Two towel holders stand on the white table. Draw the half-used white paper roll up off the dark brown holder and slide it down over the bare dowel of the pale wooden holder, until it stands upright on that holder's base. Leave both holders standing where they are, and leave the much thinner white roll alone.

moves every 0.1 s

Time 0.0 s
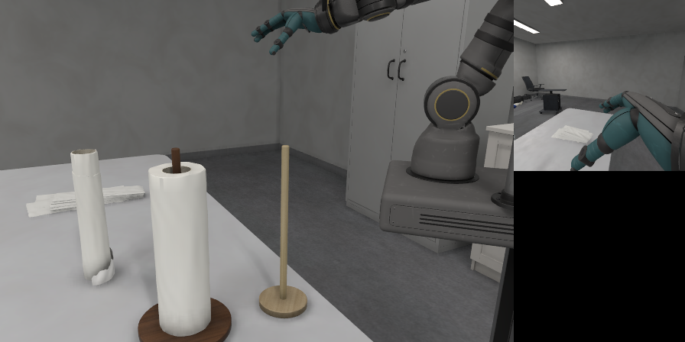C516 R503496466421561494468468589081t513490603i518589604m503590605e627467459

R499500501
R497501499500499499500
R493504495499496497500
R487508489498493495500
R482513483497489493500
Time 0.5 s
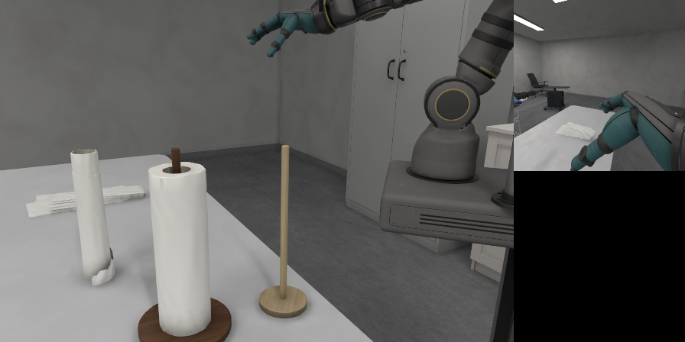C516 R501497463424564489463470588081t513490603i518589604m503590605e625466460

R477517477496486491500
R473520473496483489500
R470523472495481489500
R469525473495481489500
R469526474494480489500
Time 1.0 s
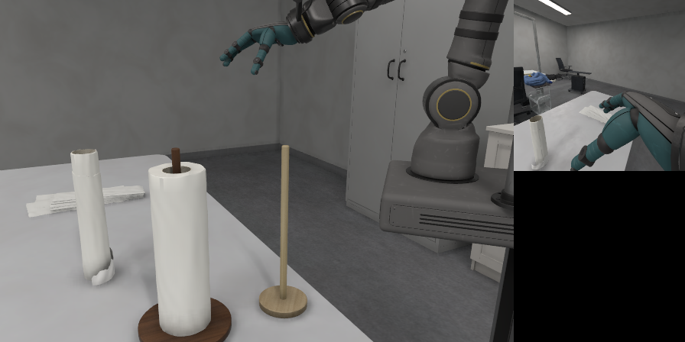C516 R490507451439573468439483578081t513490603i518589604m503590605e612462466

R469528474494480489500
R470529474494479490500
R473530473494479491500
R476533472494479492500
R479537471494478494500
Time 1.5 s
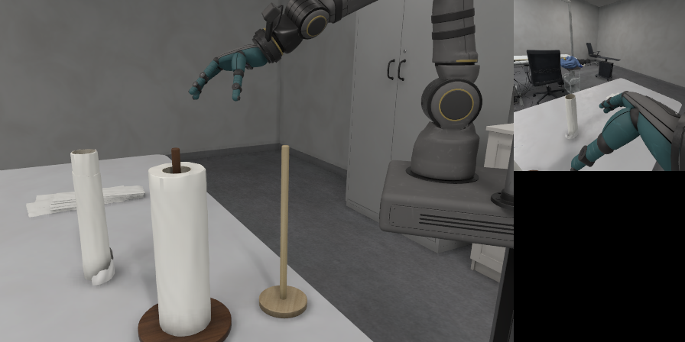C516 R480520439463577448418499557081t513490603i518589604m503590605e593461471

R480544473493478495500
R482550475493478497500
R484552476491479499500
R487550475489479501500
R490546474488481504500
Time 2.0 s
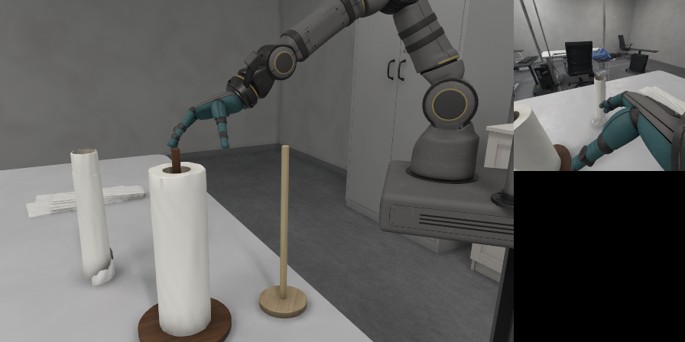C516 R473540427485571431404507528081t513490603i518589604m503590605e571469482

R493543472487483506500
R497540471487485507500
R501537472489487506500
R503530476491490505500
R504524481493492504500
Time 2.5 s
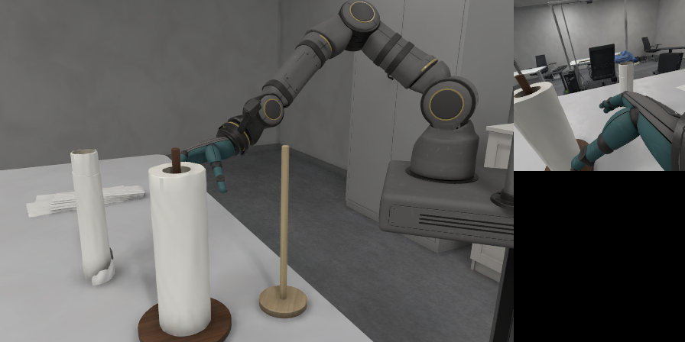C516 R473555415494559419400502509081t513490603i518589604m503590605e554486495

R504516487495495503500
hold
hold
hold
hold
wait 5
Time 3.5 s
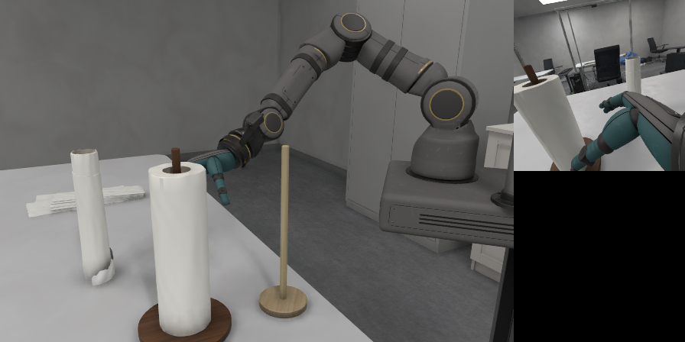C516 R474558413495556417400500506081t513490603i518589604m503590605e550492497

R499501493
R498503483
R496505471
R496507464
R496507462
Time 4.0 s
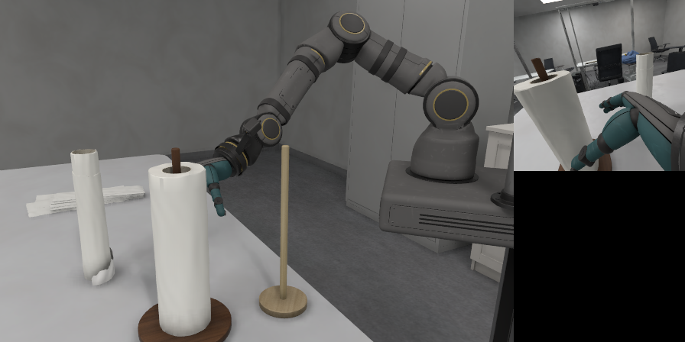C516 R472560403496556417400500505081t513490603i518589604m503590605e548493490

R497507465
R499506470
R499505475
R500503480
R499502485
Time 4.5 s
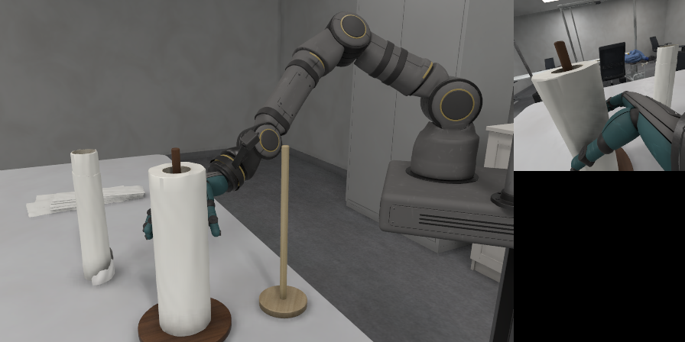C516 R471563391495556417400500505081t513490603i518589604m503590605e545494478

R500501491
hold
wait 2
Rt500502501i500498501m500497500
Rt500505501i500495501m500495500
Rm500495500
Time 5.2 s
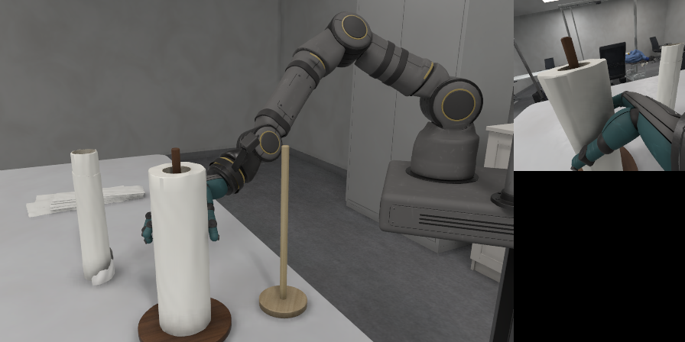C516 R471563390495556417400500506081t513492604i518586605m503587605e544494475

Rt500506500i500495500m500495500
Rt500506500i500495500m500495500
Rt500506500i500495500m500495500
Rt500500501i500501500m500495500
Rt500505501i500497501m500499500
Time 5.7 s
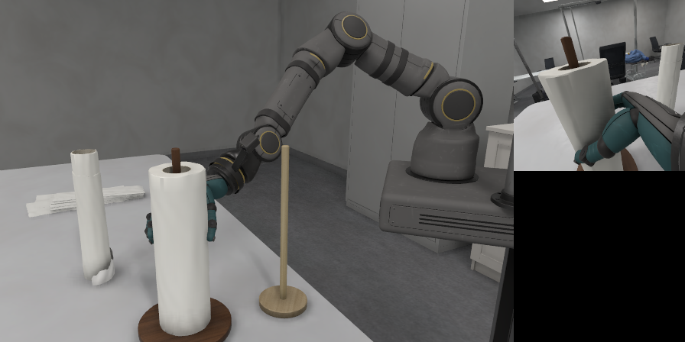C516 R471563390495556417400500506072t513496604i518582605m504581605e544494475

Rt500513501i500493501m500498500
Rt500520500i500489501m500496500
R500498501t501520500i500488501m500494500
R500491501t501518500i500487501
R500481501t501516500m500493500
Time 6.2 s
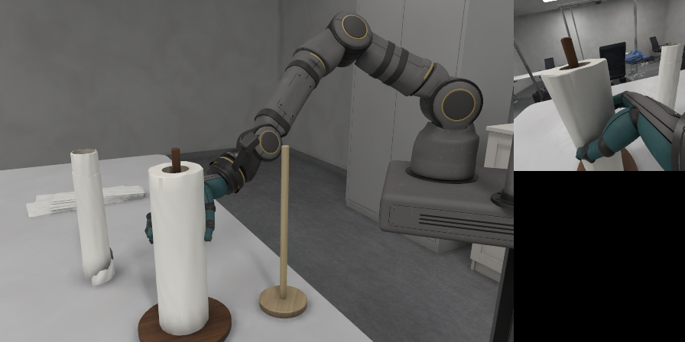C516 R471563390495556417400500506066t513502605i518580605m503580605e545494475

R500469501
R500460501
R501454501
R501452501
R500451501
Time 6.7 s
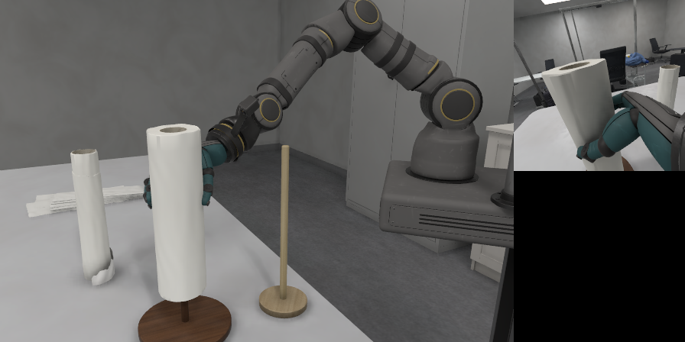C516 R471547390495556417400500506063t512503605i518578606m504578605e550486476

R500450501t501517500i499488500m500494500
R500450501
R501450501
R500451501
R500451501
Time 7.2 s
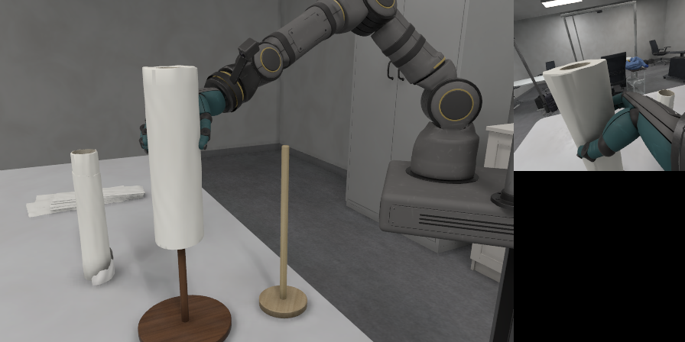C516 R471527390495556417400500506061t512503605i517577606m503577605e557478477

R500451501
R500451501
R500451501
R501451501e507494500
R501450501e506495499
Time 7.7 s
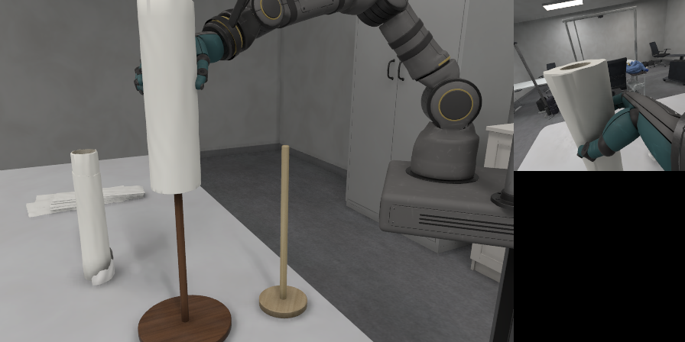C516 R471507389495556417400500506060t512504605i517577606m503577606e562474476

R501451502
R507455504499499500500
R515461507499498500500
R527471512499497500500
R537481517500495500500
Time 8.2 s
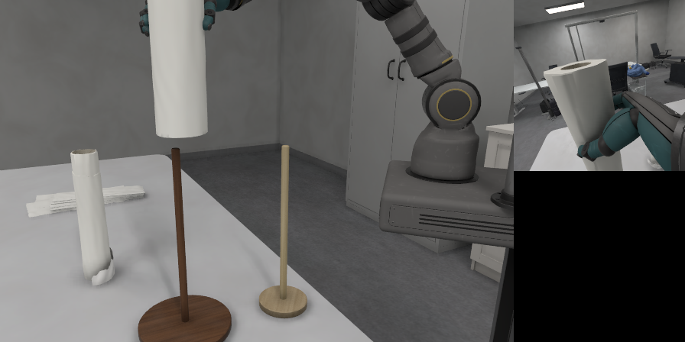C516 R475490391497556417400500504060t512504605i517577606m503577606e566471477

R548490521500494500500
R554497523500493500500
R556504523500493500500
R554509522501493500500e538495534
R547512519501494499500
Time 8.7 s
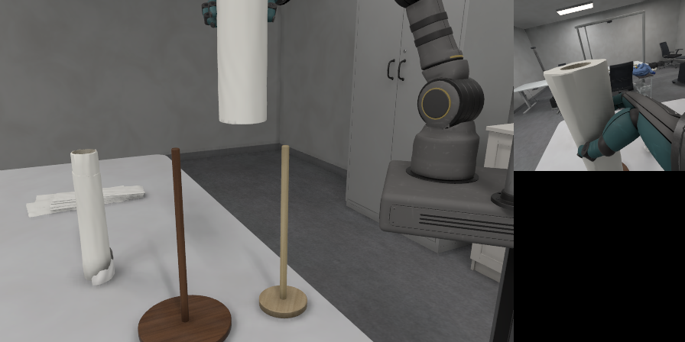C516 R496489399503555417400500496060t512504605i517577606m503577606e584465488

R540512517500494500500
R530511513
R522509510500497500500
hold
R506502503t502515499i500489500
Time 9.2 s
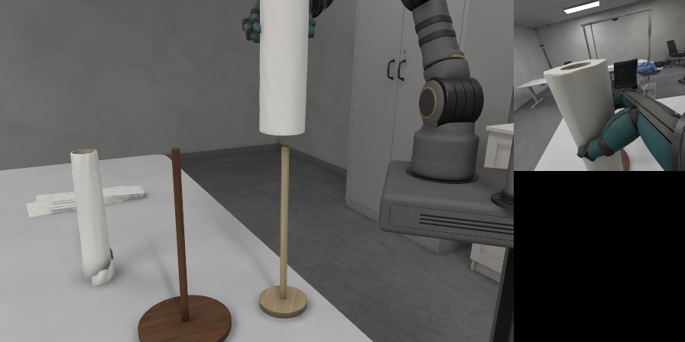C516 R509493404507556417400500491060t512504605i517577606m503577606e591466498

R502500502500499500500
hold
hold
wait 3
R499500501
hold
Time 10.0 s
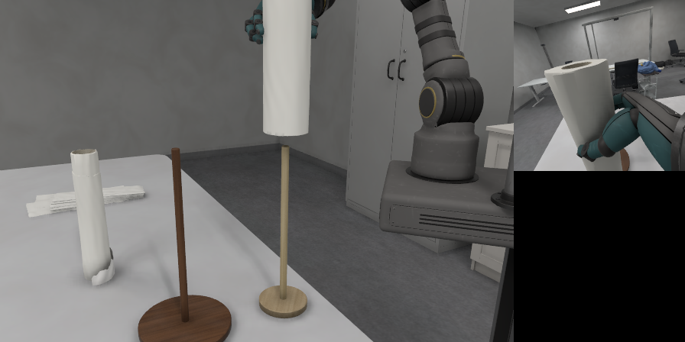C516 R509493404508556417401500490060t513504605i518577605m503577606e591466499

R499500501
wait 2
R500506501
R501512500
R501517500
R501520500
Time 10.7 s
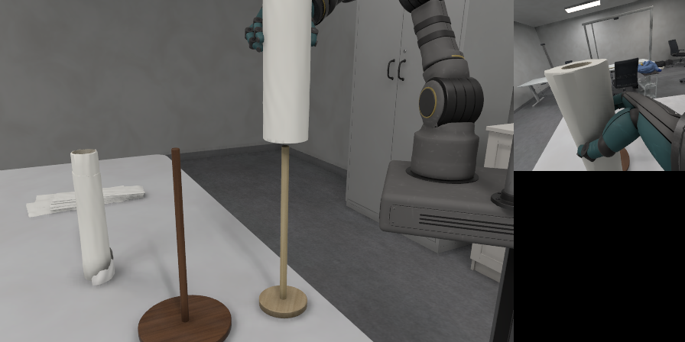C516 R509497404508556417401500490060t513504605i518577605m503576606e590467499

R500522501
R500525502
R500529501
R499534501
R500541501501500500500
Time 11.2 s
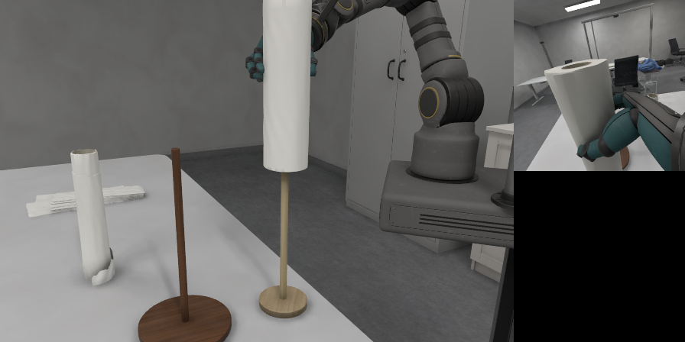C516 R509508404508556417401499490060t513504605i518577605m503576606e587468501

R500547501
R500551501
R500552501
R500553501
R500552501
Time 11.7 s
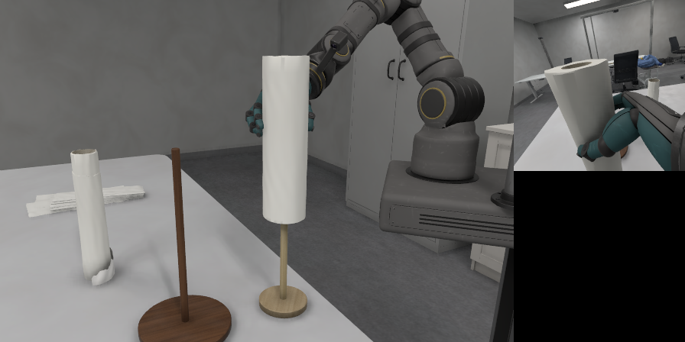C516 R509528404508556418401499490060t513504605i518577605m503576606e576473503

R500553501
R501553501
R501552501
R501549501
R501542501
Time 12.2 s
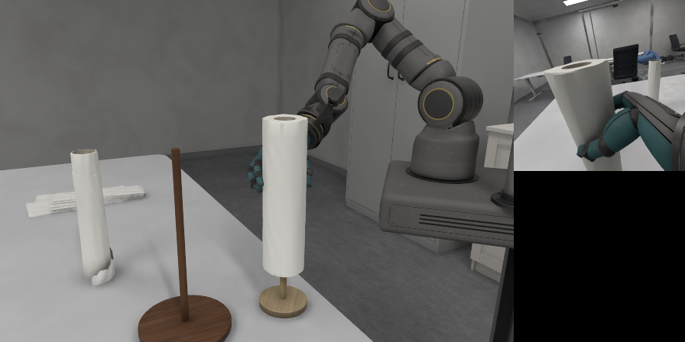C516 R509550404508556418401499490060t513504605i518577605m503576606e563483504

R501535501
R500527501
R500520501
R500515501
R500510501
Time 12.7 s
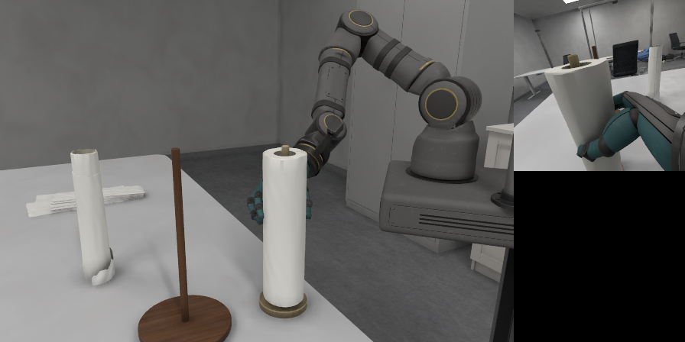C516 R510562404508556418401500490060t513504605i518577605m503576606e556491505

R500506501
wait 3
Rt500508500i500494500m500498500
Rt499500500i499500500m499500500
Rt500499500i500501500m500501500
Rt500499500i500502500m500502500
Rt500499500i500502500m500502500
Rt500498500i500502500m500503500
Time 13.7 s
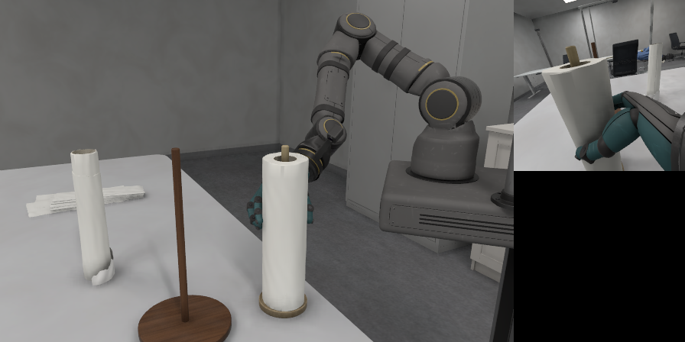C516 R510563404508556418401500490067t513500604i518580605m503579606e555492505

Rt500492500i500508500m500508500
Rt500488498i500508499m500510500
Rt499491498i500506499
Rt499496499
hold
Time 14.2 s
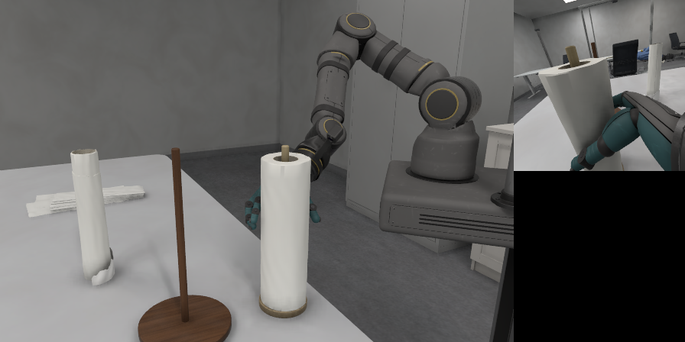C516 R510564404508556418401500490081t513489603i518589604m503589606e555492505

hold
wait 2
R500499504
R499499510
R498498520
R497497529
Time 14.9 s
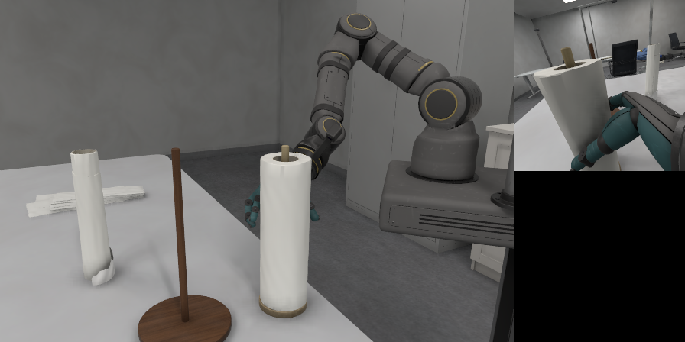C516 R509563407508556418400500490081t512489603i518589604m503589606e556492507

R496495536
R496493541
R496491541
R496490538
R497491531
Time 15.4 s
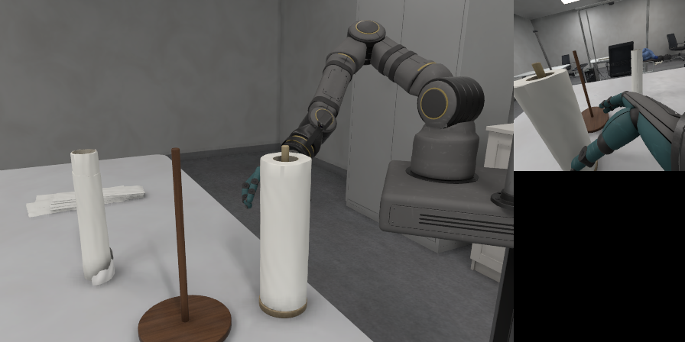C516 R508561422508556418400500490081t512489603i518589604m503589606e567495520

R497492525
R498494517
hold
hold
hold
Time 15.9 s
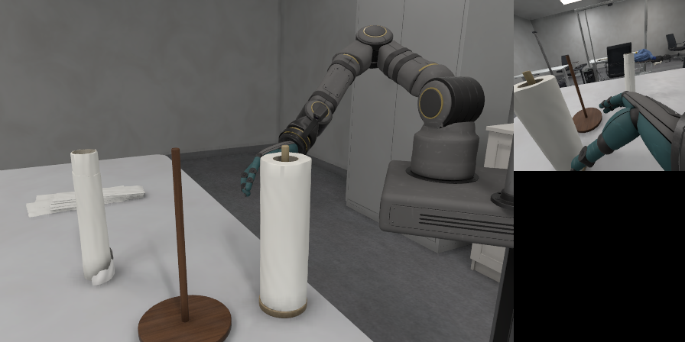C516 R507558429508556418401500490081t512489603i518589604m503589606e573498525

R500500501
hold
hold
hold
hold
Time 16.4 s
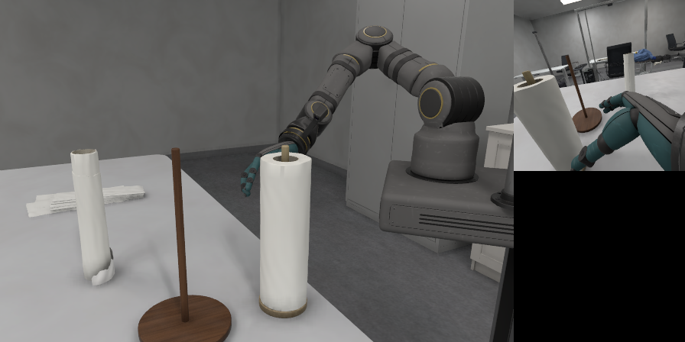C516 R507559429508556418401500490081t512489603i518589604m503589606e573498525

hold
hold
hold
hold
hold
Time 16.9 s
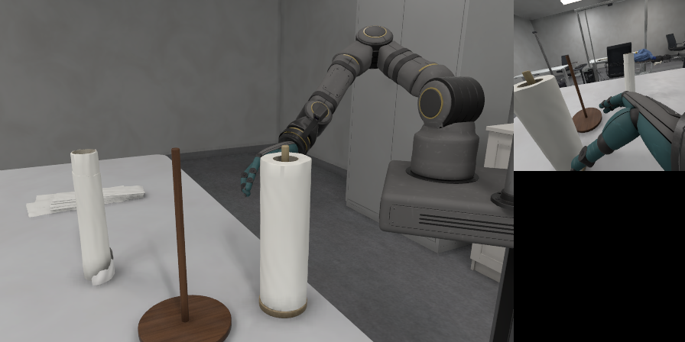C516 R507559429508556418401500490081t512489603i518589604m503589606e573498525

done
